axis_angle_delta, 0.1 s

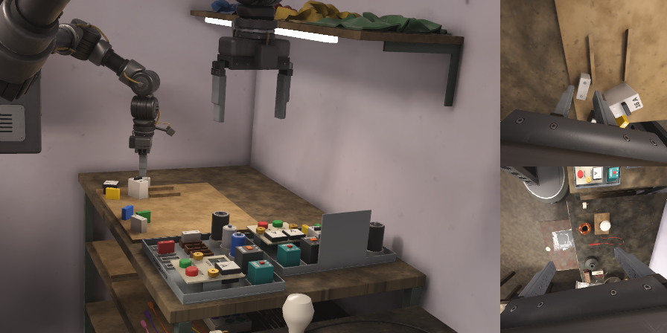R 460 -477 448, 0 0 -100, 97 26 0, 110. L 445 531 72, 0 0 -100, -22 -97 0, 36. Camera 128 -1478 628, 31 92 -25, 95 -30 7

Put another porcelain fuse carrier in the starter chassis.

right position: 0.0 0.0 0.0
left position: 0.0 0.0 -1.8
